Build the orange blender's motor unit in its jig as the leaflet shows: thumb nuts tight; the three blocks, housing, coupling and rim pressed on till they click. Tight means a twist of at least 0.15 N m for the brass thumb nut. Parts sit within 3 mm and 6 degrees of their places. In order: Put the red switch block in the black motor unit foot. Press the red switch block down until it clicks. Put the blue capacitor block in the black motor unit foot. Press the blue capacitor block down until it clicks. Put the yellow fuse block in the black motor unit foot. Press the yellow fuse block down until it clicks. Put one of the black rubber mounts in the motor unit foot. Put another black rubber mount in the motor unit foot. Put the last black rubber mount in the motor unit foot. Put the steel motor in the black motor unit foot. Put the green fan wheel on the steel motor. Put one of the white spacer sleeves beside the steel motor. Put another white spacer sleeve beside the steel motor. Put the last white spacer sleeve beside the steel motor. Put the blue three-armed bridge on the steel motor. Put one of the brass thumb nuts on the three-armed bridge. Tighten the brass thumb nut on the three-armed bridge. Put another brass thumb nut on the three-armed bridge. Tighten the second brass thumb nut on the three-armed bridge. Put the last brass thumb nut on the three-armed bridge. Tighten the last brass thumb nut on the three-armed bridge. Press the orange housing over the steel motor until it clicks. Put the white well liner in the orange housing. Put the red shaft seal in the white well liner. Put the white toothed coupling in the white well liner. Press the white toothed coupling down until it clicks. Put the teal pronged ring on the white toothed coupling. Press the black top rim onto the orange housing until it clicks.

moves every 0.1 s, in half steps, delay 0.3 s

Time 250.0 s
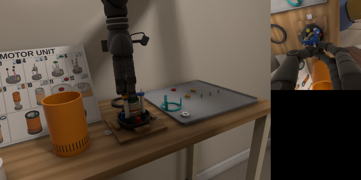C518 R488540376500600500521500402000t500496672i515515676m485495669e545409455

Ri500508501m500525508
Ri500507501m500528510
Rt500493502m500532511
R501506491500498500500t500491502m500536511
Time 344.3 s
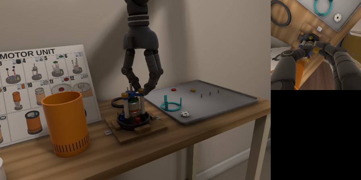C518 R502539382500600500585500447012t500480676i515510675m485519678e557406461

R505496494500554500500t500528485i500484492e510508503
R506496492500578500500t500524488i500494498m500477490e510512503
R505494489500590500500t500521490i500499501m500478491e509516504
R504496488501592498500t500519491i500501501m500479492
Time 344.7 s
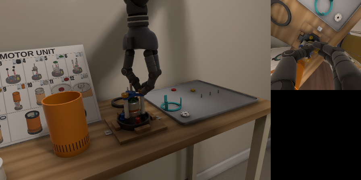C518 R502539382500600500579500439000t500484674i515496670m485517677e557406461

R502498487501592498500t500518492i500502501m500481493
R502498487502592501500t500515494i500503502m500483494e506518502
R499496487502592501500t500514494i500503502m500484494
R497496488500588500500t500513495i500504502m500485494e502514501
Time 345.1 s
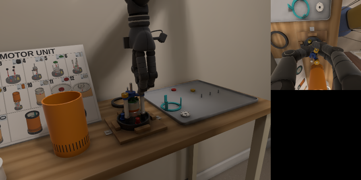C518 R502539381500600500524500403000t500484675i515496671m485517678e558409461

R495498489500580500500t500510496i500502501m500489496e502510501
R497498490500552500500t500504499i500499500m500496499
R499498492500522500500t500500499i500498499m500501500
R499498494500498500500t500499499i500500499m500502500
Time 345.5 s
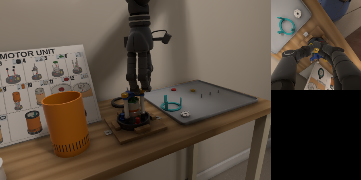C518 R502539380500600500459500409003t500483675i515500673m485517678e558412462

R500498497500478500500t500498499i500502499m500503500
R500498500500448500500i500503500m500503500
R502498501500422500500m500501500e508490503
R502496501500412500500t500501500m500499500
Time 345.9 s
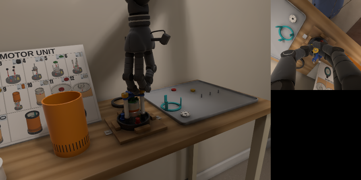C518 R502539380500600500447500415005t500481676i515499672m485518678e558412461

R500496503500410500500m500499500e508486503
R499498502500410500500t500502500
R499498502500410500500e503488500
R498498503500410500500
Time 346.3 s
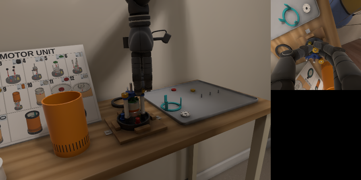C518 R503539381500600500505500400009t500479675i515501672m485520678e558411461

R496496502500414500500t500502499e503486502
R497496500500422500500t500498501i500514506m500496500
R497500498500450500500t500504499i500507505m500495499
R500500497500480500500t500516494i500496500m500486495
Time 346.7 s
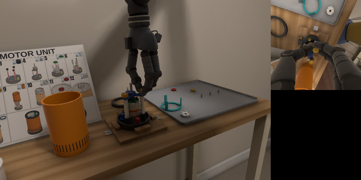C518 R502539382500600500568500426008t500480675i515501672m485520678e558408461

R500496497500504500500t500528486i500481491m500479490
R502496497500526500500t500528486i500481490m500477489
R505496494500554500500t500524488i500488494m500477490e510506503
R507496490502578501500t500519491i500497499m500479491e508508503
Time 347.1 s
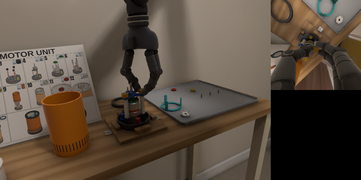C518 R502539382500600500587500450006t500482675i515505675m485517678e557406461

R505494489500590500500t500517493i500500501m500483493e508512503
R504496488500592500500t500515494i500501501m500484494
R501498488501592498500t500513495i500502501m500485494
R501498488501592498500t500511495i500503501m500487495
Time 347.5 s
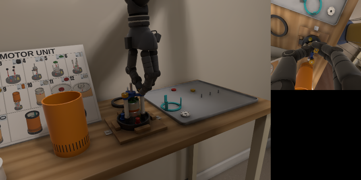C518 R502539382500600500556500417000t500484674i515495671m485518678e558407461

R498498489500592500500t500509496i500504502m500489496e508516503
R498498489502588501500t500508497i500504502
R497498490502580501500t500506498i500502501m500492497
R496498492500552500500t500502499i500499499m500497499
